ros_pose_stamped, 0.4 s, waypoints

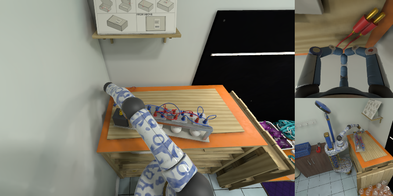R 727 324 907, 55 -11 -83, 58 77 28, 6, tips 0 -12 133, 9 6 132, -9 6 132. Base. Head -3 46. Camera 21 147 1597, 70 -4 -72, -5 -100 0
pose: {position: {x: 0.7267, y: 0.3241, z: 0.9069}, orientation: {x: 0.338, y: 0.893, z: 0.048, w: 0.292}}
gripper: {position: 0.0061}
thumb: {thumb_x: 0.0000, thumb_y: -0.0115, thumb_z: 0.1325}
index: {index_x: 0.0089, index_y: 0.0059, index_z: 0.1322}
middle: {middle_x: -0.0092, middle_y: 0.0059, middle_z: 0.1325}
base: {forward: 0.0000, left: 0.0000, turn_left: 0.000}
head: {pan: -0.052, tilt: 0.800}

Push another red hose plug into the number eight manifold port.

pose: {position: {x: 0.7149, y: 0.3319, z: 0.8985}, orientation: {x: 0.358, y: 0.886, z: 0.042, w: 0.293}}
gripper: {position: 0.0190}
thumb: {thumb_x: 0.0000, thumb_y: -0.0170, thumb_z: 0.1325}
index: {index_x: 0.0142, index_y: 0.0092, index_z: 0.1320}
middle: {middle_x: -0.0145, middle_y: 0.0092, middle_z: 0.1323}
base: {forward: 0.0000, left: 0.0001, turn_left: 0.000}
head: {pan: -0.052, tilt: 0.801}
